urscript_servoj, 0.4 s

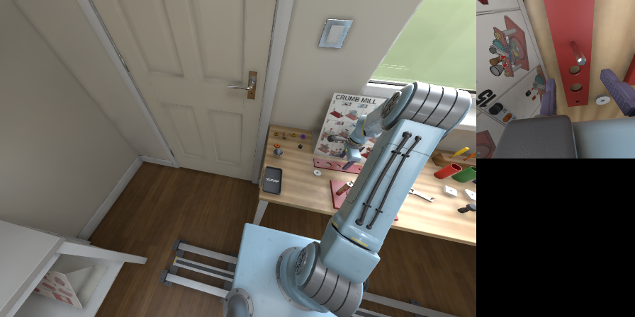R joints 17 44 -3 94 -9 48 54, 585 -187 48, 1 0 -100, -100 -2 -1, 63. Torso joints 462. Base. Camera 12 201 660, 58 14 -80, 23 -97 0
servoj([0.3035, 0.7749, -0.0589, 1.6406, -0.1549, 0.8369, 0.9378])
rq_move(32)
set_torso([0.462])
set_base([0.000, 0.000, 0.0000])

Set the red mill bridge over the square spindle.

servoj([0.2957, 0.7992, -0.0581, 1.6622, -0.1353, 0.7829, 0.9571])
